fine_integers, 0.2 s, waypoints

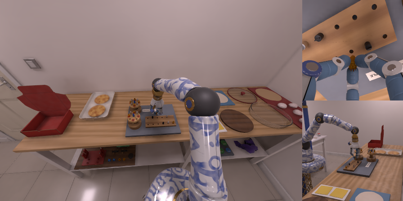R 540 199 106, 2 0 -100, 70 71 1, 8, tips 0 -12 146, 11 6 146, -10 6 146. Base. Camera 23 164 685, 74 11 -66, 15 -99 0
53991,19937,10609,11843,28932,126,785,0,-1183,14616,1064,616,14626,-1007,586,14612,0,0,0

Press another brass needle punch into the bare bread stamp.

52403,23742,12609,14251,27952,151,0,0,-183,14116,-236,-185,13926,193,-114,13912,38,96,0
